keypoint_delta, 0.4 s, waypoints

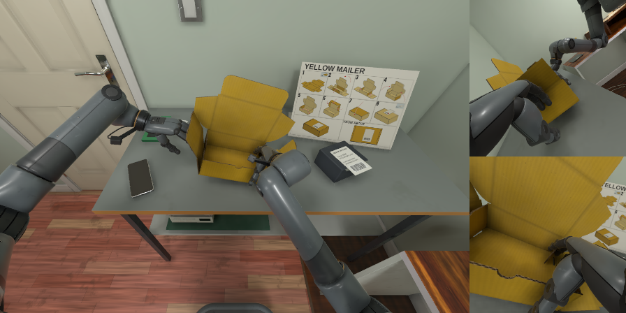R 71 505 422, -40 90 16, 26 -6 96, 96, tips 17 -19 118, 30 113 120, 6 115 121, -18 106 121. L -167 438 448, 41 91 0, -91 41 1, 47, tips 17 -15 124, 26 -78 125, 6 -80 125, -15 -79 121. Base. Head 0 47. Camera 554, 0 73 68, 100 0 0

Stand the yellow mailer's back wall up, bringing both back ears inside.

R497505501501500497495500498t500501500i499496502m500496501r500500500 L540529494484502518495504513t500500500i500500500m500496500r500500500
